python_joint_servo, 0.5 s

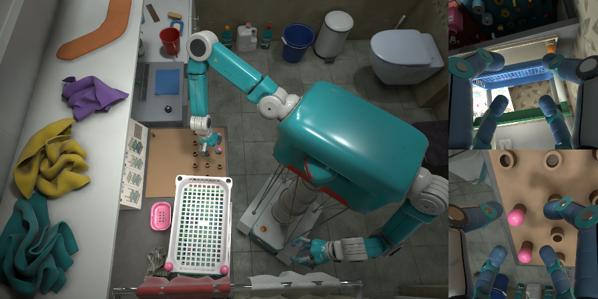R joints 32 112 -85 132 -92 36 -48, 165 -457 116, -8 19 -98, -31 -94 -15, 54, tips 0 -34 123, 33 0 123, 0 33 123, -33 0 123. L joints 11 13 -25 135 -149 97 115, 354 79 200, 37 -53 -76, 46 82 -34, 50, tips 0 32 123, 32 0 123, 0 -32 123, -32 0 123. Torso joints 600. Base. Camera 601 -95 1316, -35 -24 -91, -59 81 1
right.servo_j([0.557, 1.948, -1.489, 2.298, -1.614, 0.628, -0.839])
right.gripper.move(0.054)
right.move_thumb(0.000, -0.034, 0.123)
right.move_index(0.033, 0.000, 0.123)
right.move_middle(0.000, 0.033, 0.123)
right.move_ring(-0.033, 0.000, 0.123)
left.servo_j([0.198, 0.223, -0.438, 2.352, -2.606, 1.688, 2.005])
left.gripper.move(0.050)
left.move_thumb(0.000, 0.032, 0.123)
left.move_index(0.032, 0.000, 0.123)
left.move_middle(0.000, -0.032, 0.123)
left.move_ring(-0.032, 0.000, 0.123)
torso.move(0.600)
base.move(0.000, 0.000, 0.000)

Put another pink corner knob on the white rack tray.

right.servo_j([0.440, 1.851, -1.555, 2.301, -1.929, 0.520, -0.637])
right.move_index(0.034, 0.000, 0.123)
